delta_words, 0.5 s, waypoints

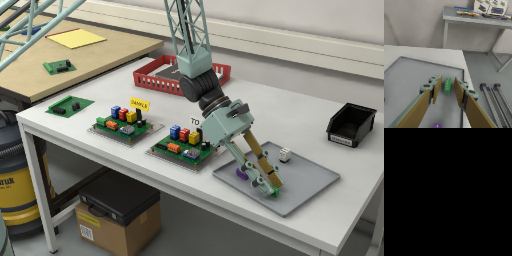R 193 712 983, 55 65 -52, -69 0 -73, 38. Camera 753, -1 48 88, 100 3 0

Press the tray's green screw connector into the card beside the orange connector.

R right 0 ccw 1 close 38
